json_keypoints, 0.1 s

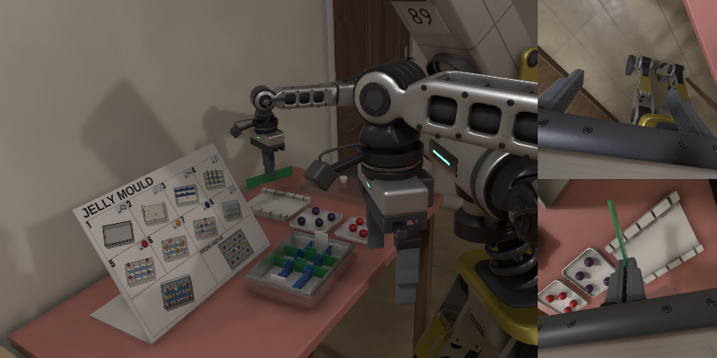R 392 -499 141, 0 -1 -100, 44 -90 1, 2. L 289 281 316, 0 0 -100, 0 -100 0, 110. Base. Camera 441 780 647, -3 -92 -38, -99 7 -8
{"right": {"points": [391.3, -497.5, 261.2, 386.7, -489.0, 141.1, 396.4, -508.9, 141.4]}, "left": {"points": [288.9, 281.4, 435.5, 288.7, 216.4, 315.5, 288.9, 346.4, 315.5]}, "base": [0.0, 0.0, 0.000]}

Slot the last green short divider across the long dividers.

{"right": {"points": [375.0, -444.0, 260.2, 372.1, -434.8, 140.2, 377.8, -454.1, 140.3]}, "left": {"points": [288.9, 281.6, 435.2, 288.8, 216.5, 315.2, 288.9, 346.5, 315.2]}, "base": [0.1, 0.0, 0.000]}
